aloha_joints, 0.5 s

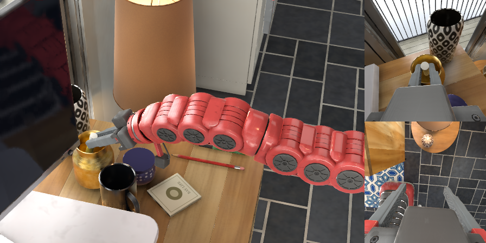R joints 70 37 -31 5 22 -40 2, 617 -354 205, 0 0 -100, 0 -100 0, 80. L joints -8 25 3 7 12 -17 -16, 921 76 122, 77 -16 -61, -24 -97 -5, 15. Torso joints 569. Camera 547 917 1063, 15 -70 -70, -97 -24 2
[-0.137, 0.444, 0.058, 0.114, 0.214, -0.297, -0.281, 0.18, 1.216, 0.651, -0.544, 0.091, 0.380, -0.695, 0.037, 1.00, 0.569]

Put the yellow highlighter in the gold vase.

[-0.130, 0.445, 0.055, 0.112, 0.224, -0.295, -0.286, 0.32, 1.216, 0.651, -0.544, 0.091, 0.380, -0.695, 0.037, 1.00, 0.569]
